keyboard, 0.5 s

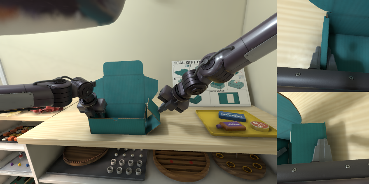R 88 230 539, -42 68 61, 81 58 -10, 0. L -202 274 577, 6 84 54, 99 0 -12, 8. Base. Camera 304, -1 26 97, 100 5 0

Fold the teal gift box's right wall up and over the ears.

R> d1 f2 z40 L> x8
